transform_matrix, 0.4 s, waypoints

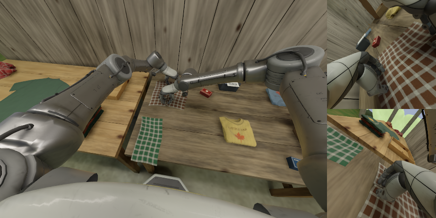R 615 64 15, 0 1 -100, 7 100 1, 16, tips 16 36 133, 24 68 135, 6 70 135, -11 67 131. L 802 46 17, 19 -6 -98, 7 100 -5, 40, tips 14 -22 134, 25 -79 136, 7 -77 135, -11 -78 132. Base. Head 9 52. Camera 131 11 561, 61 9 -79, 15 -99 0
right matrix: -0.997 0.074 -0.002 0.615 0.074 0.997 0.009 0.064 0.003 0.009 -1.000 0.015; gripper: 0.016; thumb: 0.016 0.036 0.133; index: 0.024 0.068 0.135; middle: 0.006 0.070 0.135; ring: -0.011 0.067 0.131
left matrix: -0.979 0.067 0.191 0.802 0.057 0.997 -0.057 0.046 -0.194 -0.045 -0.980 0.017; gripper: 0.040; thumb: 0.014 -0.022 0.134; index: 0.025 -0.079 0.136; middle: 0.007 -0.077 0.135; ring: -0.011 -0.078 0.132
base: 0.000 0.000 0.000
head: 0.150 0.900

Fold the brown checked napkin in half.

right matrix: -0.997 0.074 -0.002 0.615 0.074 0.997 0.008 0.063 0.003 0.008 -1.000 0.014; gripper: 0.019; thumb: 0.015 0.033 0.134; middle: 0.006 0.069 0.135; ring: -0.011 0.065 0.131
left matrix: -0.980 0.067 0.189 0.802 0.057 0.997 -0.058 0.047 -0.192 -0.046 -0.980 0.013; gripper: 0.041; thumb: 0.013 -0.021 0.135; index: 0.024 -0.078 0.136; middle: 0.007 -0.078 0.136
